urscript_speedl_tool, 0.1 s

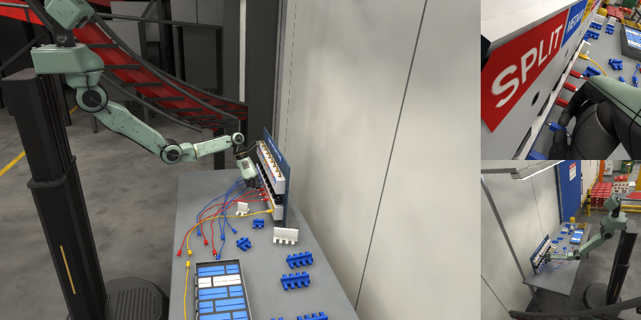R 92 827 1439, 30 94 18, 16 14 -98, 0, tips 23 42 129, 24 67 131, 9 54 76, -13 52 67. Base. Camera 885, 0 43 90, 100 -1 0

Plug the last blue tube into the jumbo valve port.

speedl(in_tool([0.010, 0.001, 0.000, 0.00, 0.00, 0.00]), a=5)
rq_move(255)
set_thumb([0.003, 0.017, -0.009])
set_index([0.000, -0.010, -0.010])
set_middle([0.000, 0.000, 0.000])
set_ring([0.000, 0.000, 0.000])
set_base([0.000, 0.000, 0.00])
